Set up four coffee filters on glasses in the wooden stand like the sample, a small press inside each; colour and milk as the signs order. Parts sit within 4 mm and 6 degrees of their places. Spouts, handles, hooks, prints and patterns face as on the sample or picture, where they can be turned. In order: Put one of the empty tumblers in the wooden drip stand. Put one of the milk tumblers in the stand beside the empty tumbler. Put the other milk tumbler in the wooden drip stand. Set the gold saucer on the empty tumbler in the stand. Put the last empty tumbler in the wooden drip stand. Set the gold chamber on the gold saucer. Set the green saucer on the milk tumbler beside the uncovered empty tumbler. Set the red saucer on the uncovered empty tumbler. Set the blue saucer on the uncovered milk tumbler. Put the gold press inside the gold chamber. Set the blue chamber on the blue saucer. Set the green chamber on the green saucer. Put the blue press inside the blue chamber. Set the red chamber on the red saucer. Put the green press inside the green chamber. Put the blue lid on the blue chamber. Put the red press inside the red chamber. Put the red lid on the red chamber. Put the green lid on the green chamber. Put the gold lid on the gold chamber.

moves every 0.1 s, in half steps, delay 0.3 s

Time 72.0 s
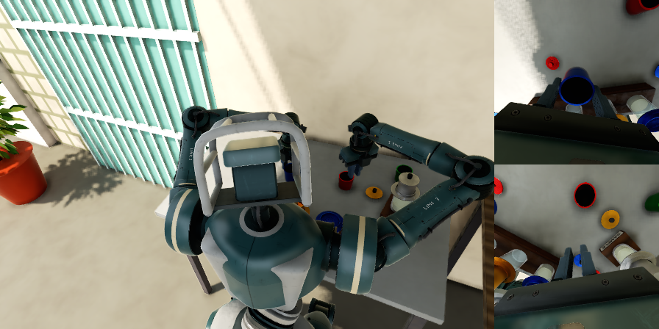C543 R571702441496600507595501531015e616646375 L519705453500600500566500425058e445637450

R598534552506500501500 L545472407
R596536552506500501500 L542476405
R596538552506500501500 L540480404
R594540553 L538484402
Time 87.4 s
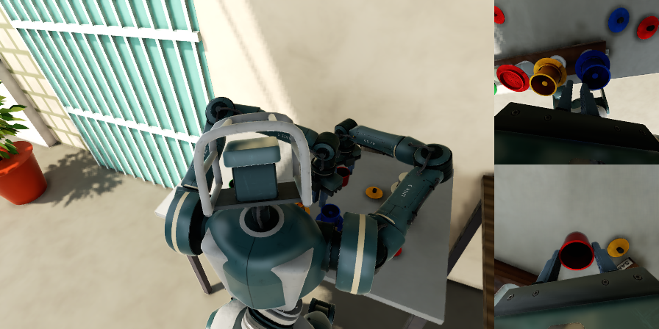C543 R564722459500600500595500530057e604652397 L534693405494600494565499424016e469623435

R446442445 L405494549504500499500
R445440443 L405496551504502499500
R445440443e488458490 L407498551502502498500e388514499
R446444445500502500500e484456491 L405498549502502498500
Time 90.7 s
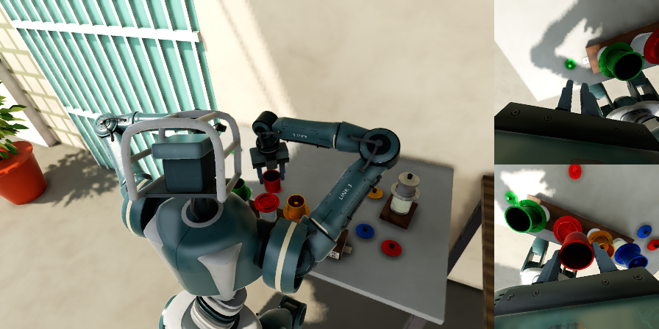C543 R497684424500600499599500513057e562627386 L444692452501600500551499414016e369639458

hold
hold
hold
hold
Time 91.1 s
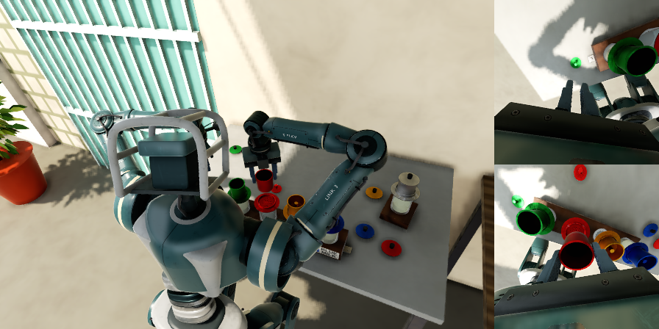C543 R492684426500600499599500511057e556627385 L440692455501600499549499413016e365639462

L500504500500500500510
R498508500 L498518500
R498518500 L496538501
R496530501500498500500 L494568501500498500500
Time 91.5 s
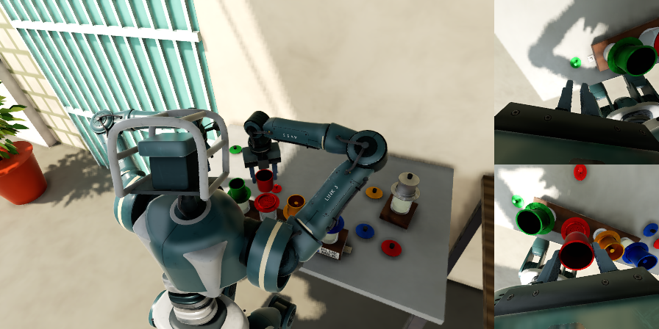C543 R493684426500600499599500511057e556627385 L440692454501600500549499413016e365639462

R498540500 L494592501
R498550500 L496606499e503538516
R498556500 L498612500e507538517
R498550498 L498612500e513540518
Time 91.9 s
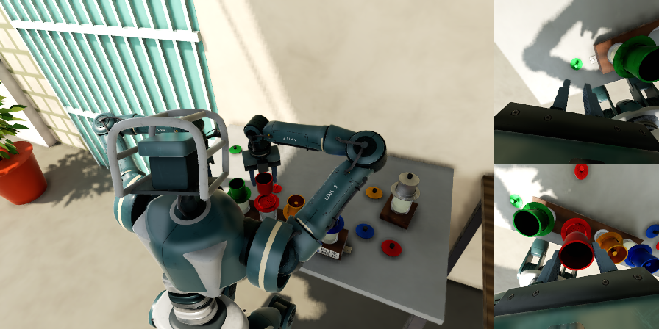C543 R492688426500600499599500511057e556628386 L439702455501600500549499413026e365643463

R500542500 L498606500e513542518
R500530500 L498588498e515536516
R500522500 L500568498
R500516500 L500544500
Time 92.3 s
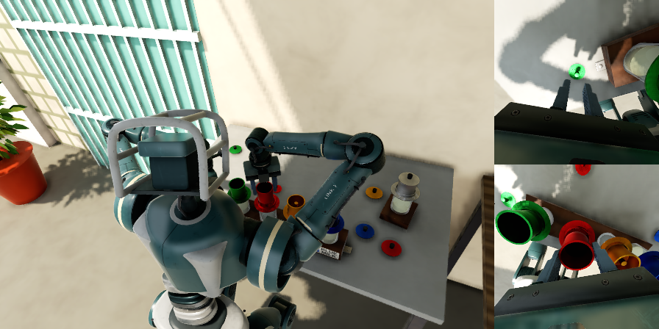C543 R492698425500600499599500511057e557632389 L439723455500600500550499413026e366651467

R500512500 L500526502
L500512502
hold
hold
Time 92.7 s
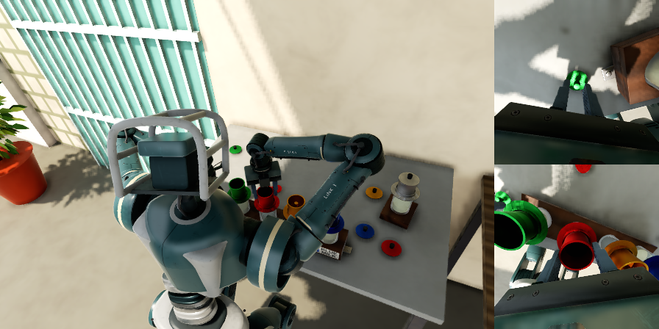C543 R492703426500600499599500511057e557634391 L438738455500600500550500413026e369657470

hold
hold
R500500500500500500510 L500498500500500500483
R500500500500500500509
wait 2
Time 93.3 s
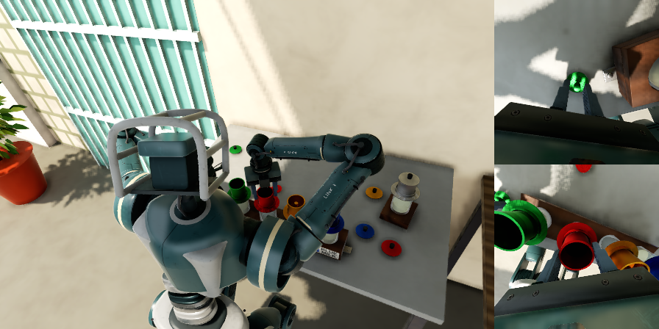C543 R492704426500600499599500511057e557634391 L439739455501600500550500413026e370658470

R500498500
R500482500 L500490500
R504464501 L500478500500500500496
R519456505 L500462500
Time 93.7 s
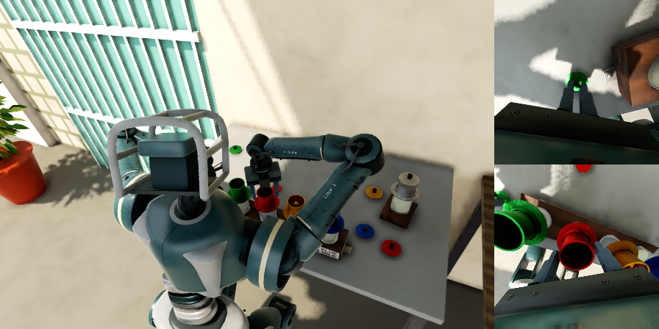C543 R492704426500600499599500511066e557634391 L439739455501600500550500413012e370658470

R538458508 L502450500
R569468512 L504436497
R596482516 L506426497
R612494513e548524437 L508422497e496460489
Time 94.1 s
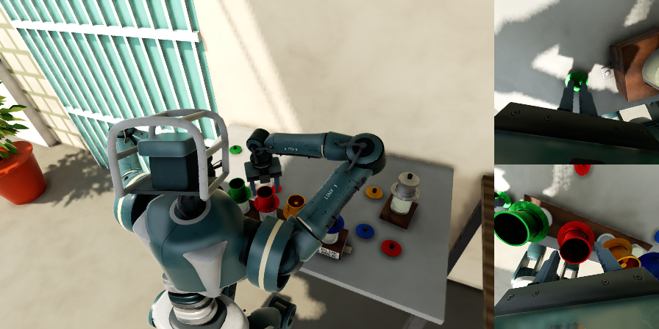C543 R493698426500600499599500511066e558632389 L438735455501600500550500413012e368657469

R615502508e544526436 L509422494
R614508500e541530432 L513422492
R614516492 L517422491
R613524486 L522424488
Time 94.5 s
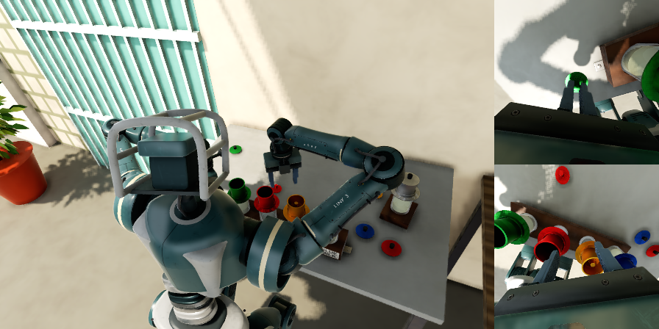C543 R511693429499600499599501511066e566636377 L440720454501600500550499413012e367650467

R610530481 L526426485
R605538474 L533430482
R602544468 L541436479
R595554463 L548446475e552454497
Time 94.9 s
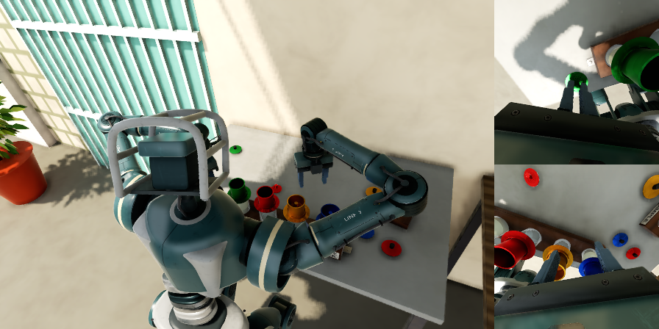C543 R535696427499600499599501511066e574643363 L443704452501600500549499413012e369642465

R588562460e509536435 L554460470e559456498
R580570460 L557478468e565466501
R572578461 L557492468e567474502
R559586465 L554506472
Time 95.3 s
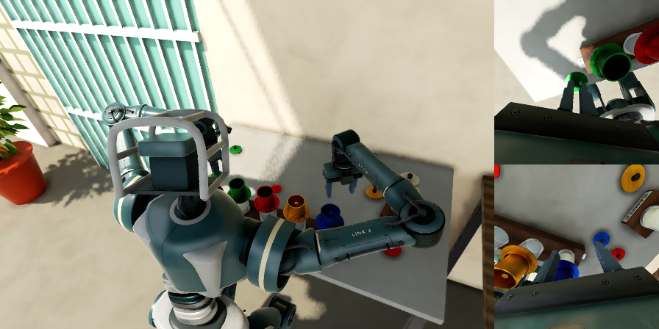C543 R556705421499600500599501511066e578653349 L451690448501600500549499413012e378634465

R545584470 L547514476
R531568478 L531518482
R518546489 L521516490
R508524497 L510510496
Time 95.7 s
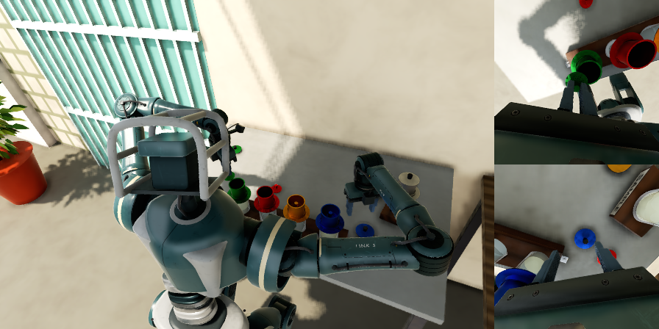C543 R571722412499600500599501511066e579660338 L462688441500600500549499413012e391628465

hold
hold
hold
R498510500500500500462 L500516498
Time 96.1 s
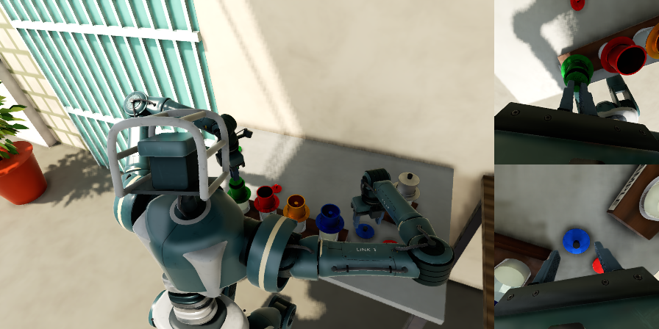C543 R576732409500600500599500511066e579663336 L467691438501600499549499413012e398628466

R498522498 L498534498498498500500
R498530498 L498548498
R500528500 L500548500
R500522502 L500538500
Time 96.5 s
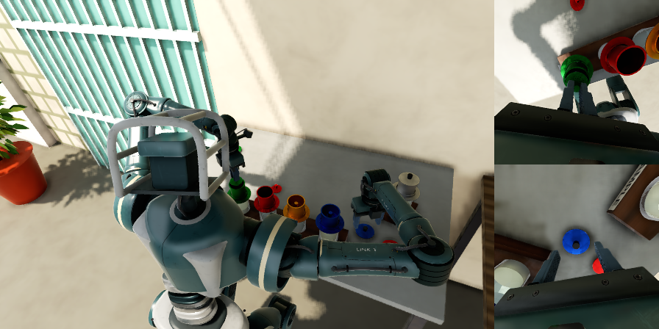C543 R576733409500600500599500511066e579663336 L467692438501600499549499413012e398628466

R500516502 L500526500
L500512500
hold
R500500500
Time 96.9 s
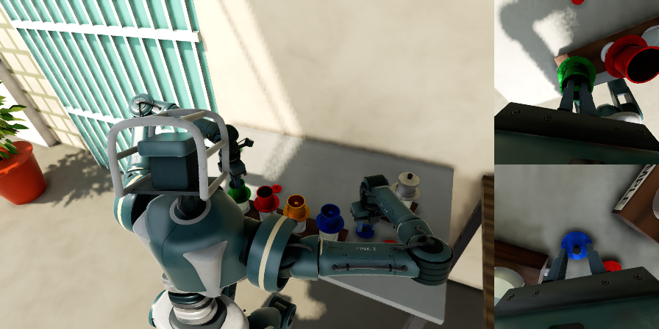C543 R575738409500600499599500511035e579664337 L467700438500600498550498414012e400632468

hold
R500500500500500500481 L500502500500500500510
L500502500500500500504
hold
hold
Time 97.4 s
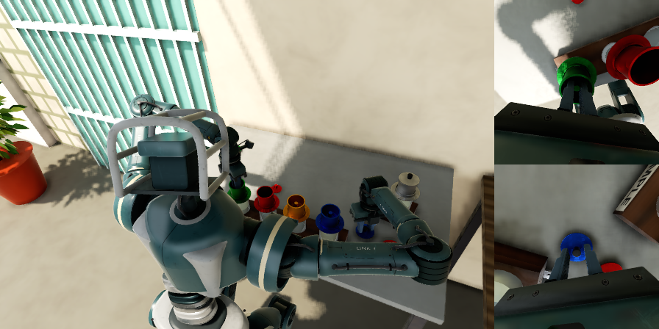C543 R575740409500600500599500511028e579665337 L467702438501600499550499414012e400632468

hold
hold
R500498500500500500495 L500496500
R500482500 L500482500
R498462498 L503464504
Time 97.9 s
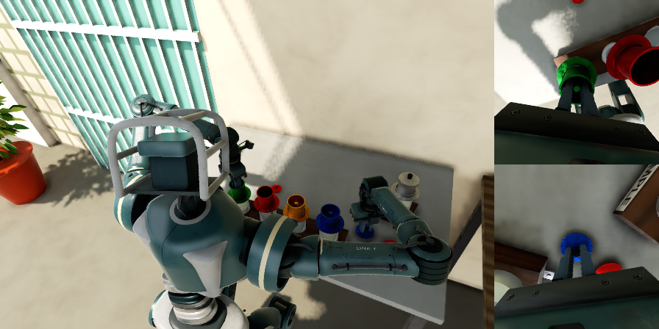C543 R575740409500600500599500511014e579665337 L467703438500600499550499414016e400632468

R496434499 L515456514500504500500
R493412497 L529458527500506500500e513486492
R487398496 L553476548500510500500e534498498
R479392494500500500500 L570496565502512500500e552512505
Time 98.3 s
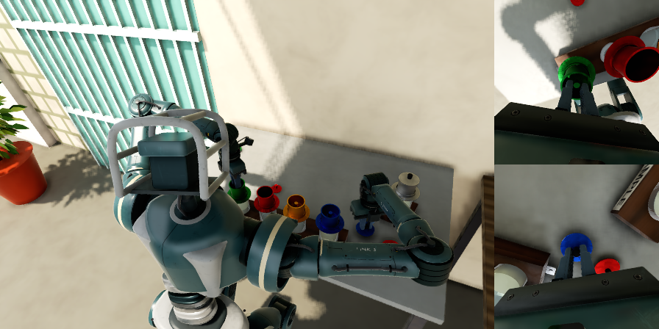C543 R575734409500600500599500511014e579664336 L468698438501600499550499413016e399631468

R470392493 L580522573500514500500e565528509
R462396490e496470501 L580542573502514500500
R451402486 L573562569502512500500
R440408482 L565576560502510500500
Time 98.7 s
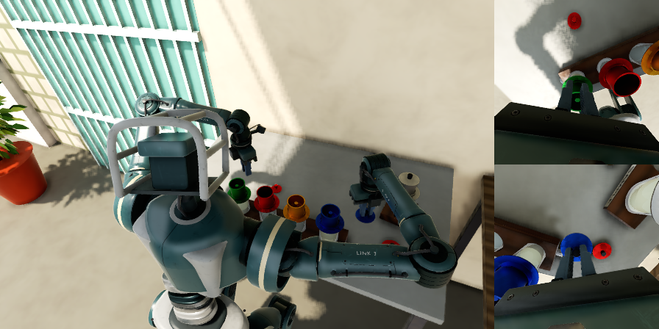C543 R572713408500600500599500511014e578661333 L480694449501600499543499410016e405631467

R428424480 L556592551502510500500
R419442480 L546600543502508498500
R419472480 L534602535502506498500
R426500480 L526598524
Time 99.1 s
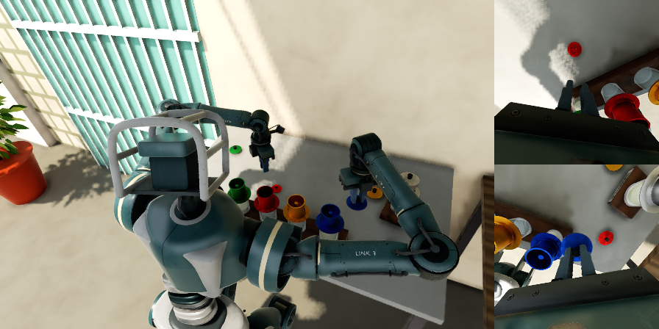C543 R563695406500600500599500512014e578655333 L493705461500600499537499407016e419640469

R445520485 L517580513500504500500
R464528490 L510556508
R481520495 L505528505
hold
